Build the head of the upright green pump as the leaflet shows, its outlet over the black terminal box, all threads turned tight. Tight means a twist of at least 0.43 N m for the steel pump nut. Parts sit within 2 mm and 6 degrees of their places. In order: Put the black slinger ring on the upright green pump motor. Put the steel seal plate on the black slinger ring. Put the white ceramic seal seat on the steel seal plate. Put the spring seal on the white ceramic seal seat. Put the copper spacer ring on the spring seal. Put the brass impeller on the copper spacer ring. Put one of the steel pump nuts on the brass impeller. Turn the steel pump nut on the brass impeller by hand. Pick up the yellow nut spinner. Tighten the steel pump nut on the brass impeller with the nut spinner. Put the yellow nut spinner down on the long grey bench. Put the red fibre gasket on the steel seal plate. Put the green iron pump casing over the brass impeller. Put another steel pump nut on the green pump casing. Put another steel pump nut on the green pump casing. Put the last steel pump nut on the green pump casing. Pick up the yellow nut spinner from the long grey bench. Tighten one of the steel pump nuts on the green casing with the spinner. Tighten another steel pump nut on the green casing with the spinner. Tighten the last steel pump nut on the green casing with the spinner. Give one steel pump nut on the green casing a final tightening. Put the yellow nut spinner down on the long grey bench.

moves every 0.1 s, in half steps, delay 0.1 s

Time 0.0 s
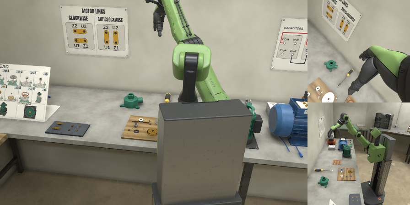C527 R503576578500600500486500599096t515488623i521606624m504606625r487607622e536579511

hold
R501508513500504504500
R506520534502508511500
R513534556501512520500
R520544570501518524500
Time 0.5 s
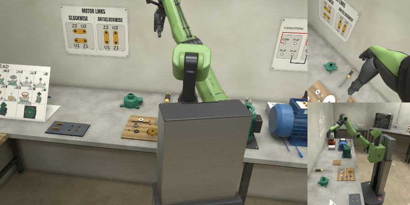C527 R503578582495600501489499599096t515488623i521606624m504606625r487607622e536581513

R523552573503520527500
R527554570503522527500
R528560566503522527500
R531562563503522525500
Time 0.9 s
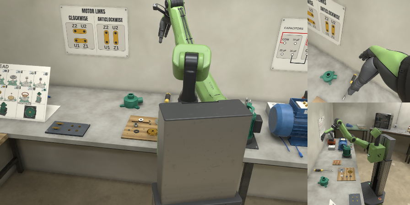C527 R507589597476597504505497600096t515488623i521606624m504606625r487607622e540595525

R537566559503524525500
R541568554503524525500
R544572547503524525500
R546576543504526523500
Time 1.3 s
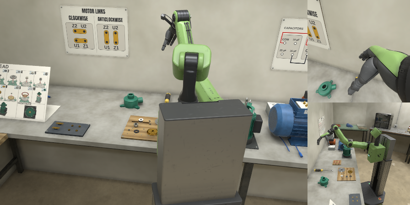C527 R514603610460591512522497597096t515488623i521606624m504606625r487607622e544613533

R548576538504526523500
R551578530505526521500
R553582523505526521500
R556584517505526521500
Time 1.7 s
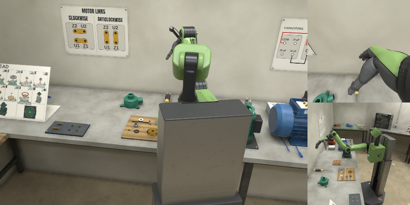C527 R524619617449583524541499591096t515488623i521606624m504606625r487607622e549634537

R553580507505524519500
R549572502505522515500
R535550498505516510500
R516522498
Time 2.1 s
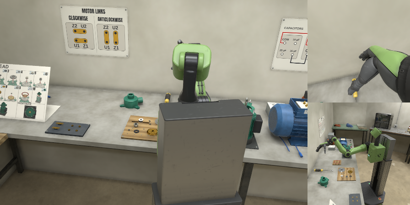C527 R535635619444575536556502583096t515488623i521606624m504606625r487607622e555654536

hold
R498498499498500499500
hold
hold
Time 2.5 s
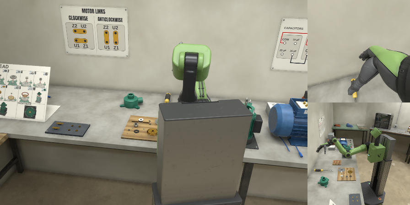C527 R535636619444574537557502582096t515488623i521606624m504606625r487607622e556658535

R500500500m500498500
Ri498500500m500481499r500489501
Ri496500500m500456485r500458494
Ri495500500m502445462r502437467
Rm502460457r503450448
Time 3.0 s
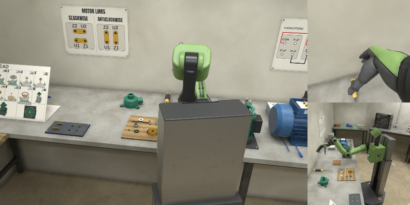C527 R535636619444574537557502582091t515488623i519606624m504583622r487589622e556658535

Ri498500500m502483469r502479458
Rr501496480
Rm500499494r500499493
Rm500500496r500500495
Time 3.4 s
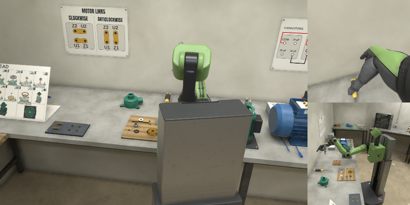C527 R535636619444574537557502582072t515488623i516605624m506544579r490540572e556658535

R500496500r500501496
R500488500e500488500
R500474500e500474500
R500462500e500462500
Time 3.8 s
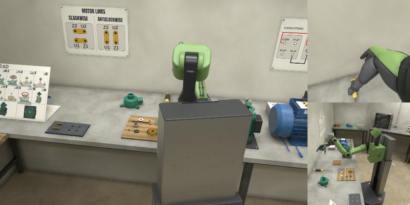C527 R536635619444574537557502582072t515488623i515606624m506544575r490540566e556657535

R500452500e499454502
R500450500e499454502
R500458500e500460500
R500458500e500460500
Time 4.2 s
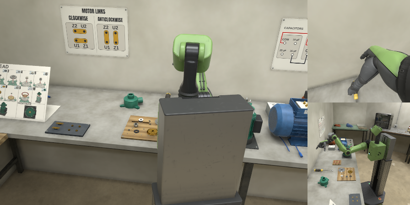C527 R536625619444574537557502582072t515488623i515606624m506544575r490540566e556648535

R500464500e501464498
R498460499e500460500
R498460499e500462500
R500462500e500464500
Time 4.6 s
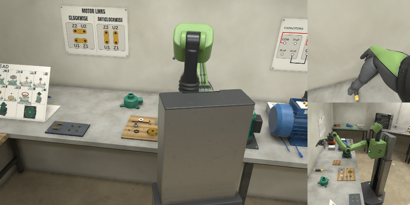C527 R536617619444574537557502582072t515488623i515606624m506544575r490540566e556640535

R500464500e500464500
R500464500e501464498
R500460500e501460498
R500456500e500456500
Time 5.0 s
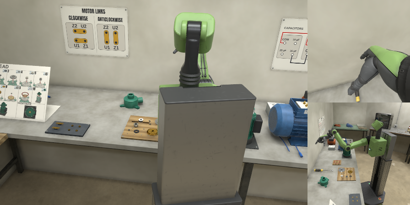C527 R536609619444574537557502582072t515488623i515606624m506544575r490540566e556631535

R500458500e500460500
R500462500e500464500
R500466500e500466500
R500468500e501468498
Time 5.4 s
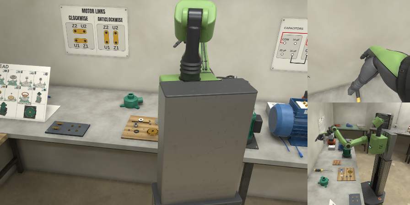C527 R536601619444574537557502582072t515488623i515606624m506544575r490540566e556623535

R498476499e500474496
R498488499
hold
hold
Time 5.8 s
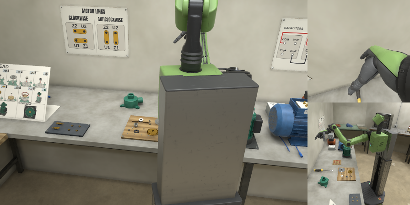C527 R535595619444574537557502582072t515488623i515606624m506544575r490540566e556618535

R500498500
hold
hold
R500498500 B500500496
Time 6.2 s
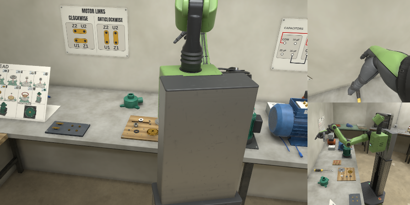C527 R535596619444574537557502582072t515488623i515606624m506544575r490540566e556618535

B500500489
B500500480
B500500472
R503498499 B500500464
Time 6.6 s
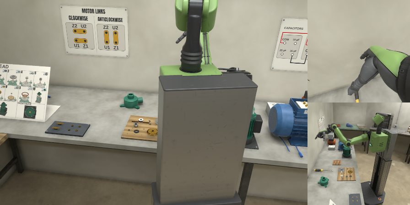C527 R540596619445574538559502581072t515488623i515606624m506544575r490540566e559618534

R503500499 B500500456
R503500499 B500500448
B500500441
B500500436
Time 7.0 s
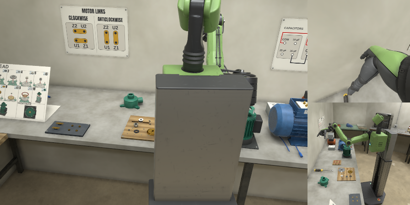C527 R564596616450574545569502573072t515488623i515606624m506544575r490540566e572618530

R501498498 B500500430
B500500426
B500500422
R503500499 B500500419
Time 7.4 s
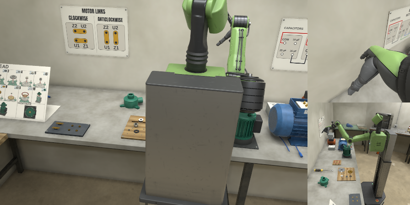C527 R600596605460574554582502558072t515488623i515606624m506544575r490540566e591618519

B500500416
B500500414
B500500413
B500500413
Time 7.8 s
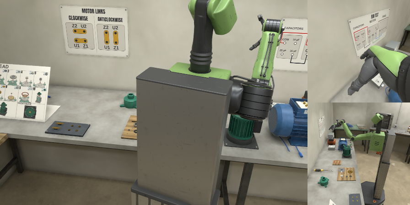C527 R640596583474574562593502536072t515488623i515606624m506544575r490540566e610618501

B500500414
B500500416
B500500420
B500500424
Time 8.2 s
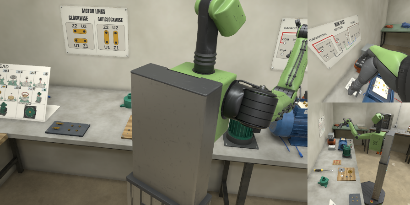C527 R678596546492574567600502509072t515488623i515606624m506544575r490540566e628618473

B500500427
B500500432
R500498500 B500500438
B500500445
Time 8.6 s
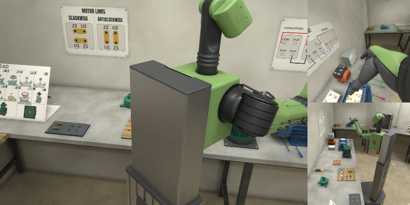C527 R696596516505574567600502491072t515488623i515606624m506544575r490540566e633618457

R499500502 B500500452
R499500502 B500500460
R499500502 B500500467
R499500502 B500500475
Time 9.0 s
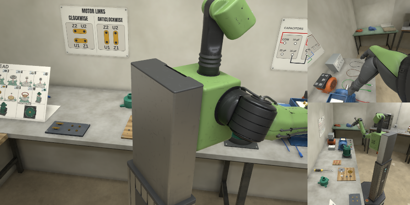C527 R707596491514574565597502476072t515488623i515606624m506544575r490540566e636618441

R499500502 B500500484
R499500504 B500500493
B496500499
B488500500
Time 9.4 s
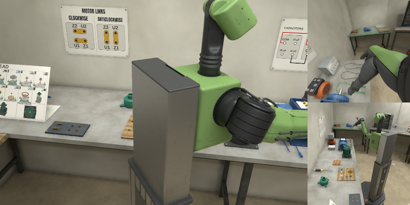C527 R710596482518574565596502471072t515488623i515606624m506544575r490540566e636618436

B477500500
B466500500
B457500500
B449500500
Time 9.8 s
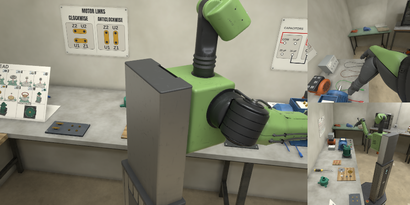C527 R703596479517574565596503472072t515488623i515606624m506544575r490540566e628618432

B442500499
B436500499
B433500499
B430500499
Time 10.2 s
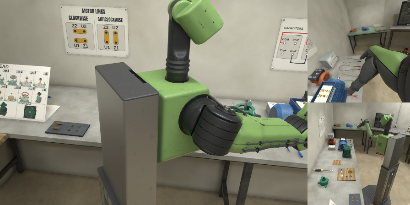C527 R681596468517574565596502471072t515488623i515606624m506544575r490540566e607618422

B429500499
B431500499
B433500499
B437500499
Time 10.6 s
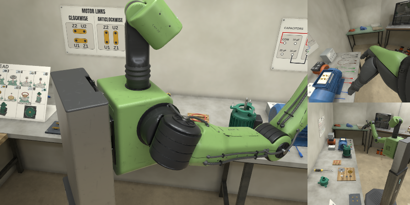C527 R655596454518574565596502471072t515488623i515606624m506544575r490540566e581618408

B444500499
B451500499
B459500499
B469500499
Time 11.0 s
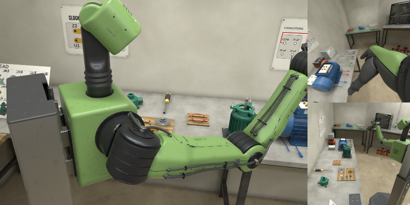C527 R633595443518574565596502471072t515488623i515606624m506544575r490540566e559618398

B479500500
B490500500
B497500502
B501500508
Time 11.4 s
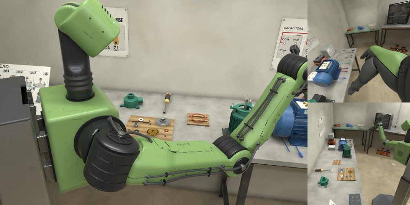C527 R624595438518574565596502471072t515488623i515606624m506544575r490540566e550618393

B500500516
B500500523
B500500530
R499498502 B500500537
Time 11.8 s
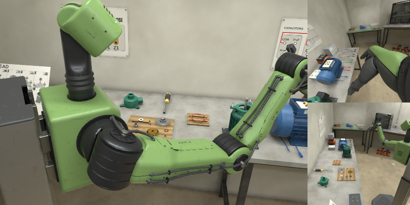C527 R623596445516574565597502474072t515488623i515606624m506544575r490540566e550618397

B500500543
B500500549
R497500501 B500500555
R497500503 B500500561
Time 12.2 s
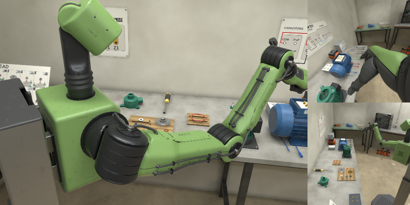C527 R615596467508574567599502486072t515488623i515606624m506544575r490540566e549618410

B500500566
B500500571
B500500574
B500500578
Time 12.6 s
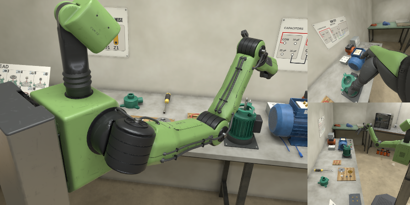C527 R597596498495574567600502505072t515488623i515606624m506544575r490540566e542618430

B500500581
R497498501500500500500 B500500584
B500500586
R497500501 B500500587
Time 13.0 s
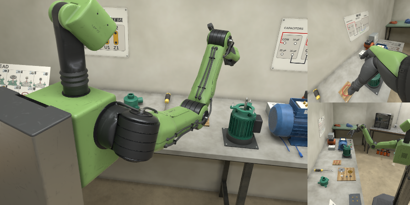C527 R567596531479574564596502528072t515488623i515606624m506544575r490540566e530618452

B500500588
B500500588
B500500588
B500500587
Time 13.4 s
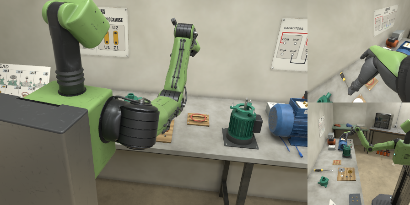C527 R527596558464574557586503552072t515488623i515606624m506544575r490540566e511618472

B500500585
B500500583
B500500579
B500500576
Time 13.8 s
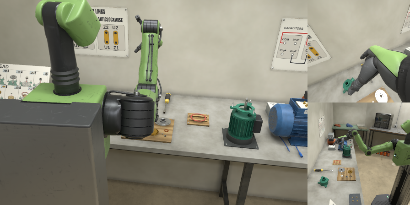C527 R483596573451574546570503571072t515488623i515606624m506544575r490540566e489618486

B500500571
B500500567
B500500563
R503498499 B500500557
